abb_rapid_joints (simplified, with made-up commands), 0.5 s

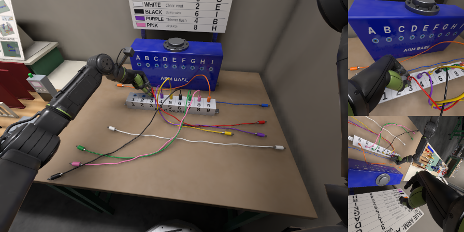R joints 124 14 -77 28 105 -96 -120, 633 -161 476, 80 -2 -60, -39 75 -54, 15, tips 15 26 124, 15 68 125, 6 44 74, -10 40 66, -21 39 60. L joints 67 16 -52 57 77 -64 29, 631 11 69, -30 -57 -76, -95 24 19, 2, tips 11 -30 125, 17 -50 125, 6 -45 62, -10 -43 56, -22 -42 51. Torso joints 388. Base. Head -8 49. Camera 101 -11 504, 65 -9 -75, -14 -99 0
T_ROB_R: MoveAbsJ [124.0,13.5,-76.7,27.6,105.0,-95.7,-120.0], v10, fine, tool0;
T_ROB_R: g_MoveTo 14.5;
T_ROB_R: Set_thumb [15.4,26.0,124.3];
T_ROB_R: Set_index [15.1,67.6,125.3];
T_ROB_R: Set_middle [6.2,43.6,73.9];
T_ROB_R: Set_ring [-9.9,40.5,65.9];
T_ROB_R: Set_little [-21.1,39.3,59.5];
T_ROB_L: MoveAbsJ [66.6,15.7,-51.9,57.0,76.8,-63.9,29.1], v10, fine, tool0;
T_ROB_L: g_MoveTo 2.3;
T_ROB_L: Set_thumb [11.3,-30.1,124.9];
T_ROB_L: Set_index [16.8,-50.2,125.3];
T_ROB_L: Set_middle [6.4,-44.7,62.5];
T_ROB_L: Set_ring [-10.3,-43.2,55.7];
T_ROB_L: Set_little [-22.0,-42.0,50.9];
Set_torso [388.1];
Set_base [0.0,0.0,0.0];
Set_head [-8.0,48.6];

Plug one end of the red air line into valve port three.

T_ROB_R: MoveAbsJ [124.0,13.2,-76.8,27.0,105.0,-95.8,-120.3], v10, fine, tool0;
T_ROB_R: g_MoveTo 14.1;
T_ROB_R: Set_thumb [15.6,26.1,124.3];
T_ROB_R: Set_index [15.4,66.7,125.2];
T_ROB_R: Set_middle [6.2,43.7,74.1];
T_ROB_R: Set_ring [-9.9,40.7,66.3];
T_ROB_R: Set_little [-20.8,39.4,59.6];
T_ROB_L: MoveAbsJ [64.5,16.1,-52.5,57.8,75.9,-63.1,29.1], v40, fine, tool0;
T_ROB_L: g_MoveTo 0.0;
T_ROB_L: Set_thumb [18.9,-63.0,112.0];
T_ROB_L: Set_index [22.8,-22.3,110.3];
T_ROB_L: Set_middle [6.4,-44.7,62.4];
T_ROB_L: Set_ring [-10.6,-42.8,55.3];
T_ROB_L: Set_little [-21.2,-41.2,51.6];
